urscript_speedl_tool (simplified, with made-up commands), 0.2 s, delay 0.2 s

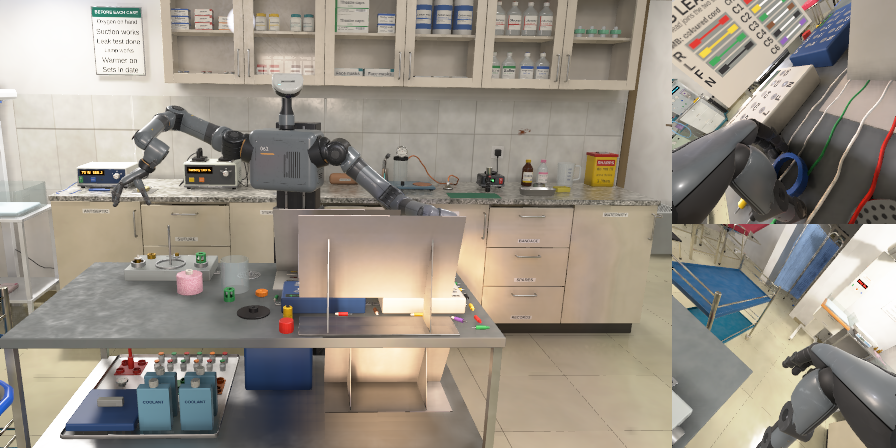R -762 436 2072, 1 100 1, -99 1 -15, 96, tips 17 -13 122, 29 106 123, 6 107 125, -18 107 121. L 338 638 1792, 1 100 1, 30 -1 95, 69, tips 16 -4 124, 27 -90 125, 6 -90 124, -13 -40 66. Base. Camera 656, 0 24 97, 100 -2 0

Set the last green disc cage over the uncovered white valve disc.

right: speedl(in_tool([0.000, 0.000, 0.000, 0.00, 0.00, 0.00]), a=5)
right: rq_move(0)
right: set_thumb([0.000, 0.000, 0.000])
right: set_index([0.000, 0.000, 0.000])
right: set_middle([0.000, 0.000, 0.000])
right: set_ring([0.000, 0.000, 0.000])
left: speedl(in_tool([0.000, 0.000, 0.000, 0.00, 0.00, 0.00]), a=5)
left: rq_move(96)
left: set_thumb([0.000, -0.018, 0.000])
left: set_index([0.001, 0.020, 0.000])
left: set_middle([0.000, 0.024, 0.000])
left: set_ring([0.000, 0.000, 0.000])
set_base([0.000, 0.000, 0.00])
